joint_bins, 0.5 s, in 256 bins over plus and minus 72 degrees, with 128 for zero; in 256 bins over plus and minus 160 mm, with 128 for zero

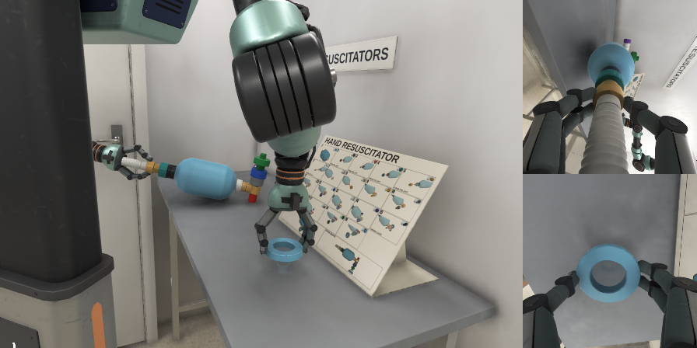R joints -40 25 119 20 -77 67, 202 -319 61, -1 0 -100, 57 -82 -1, 74, tips 0 -48 146, 12 43 147, -12 43 147. L joints 6 24 53 106 -85 70, 449 231 127, 26 -94 -21, 17 -17 97, 31, tips 0 24 144, 12 -25 146, -12 -24 145. Torso joints 937. Base. Camera -443 -467 396, 92 30 -25, 32 -95 4

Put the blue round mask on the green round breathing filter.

127 141 142 137 121 138 123 128 115 132 128 138 130 128 138 130 128 128 128 128 128 128 34 128 128 128 128 128 128 128 128 128 128 128 128 128
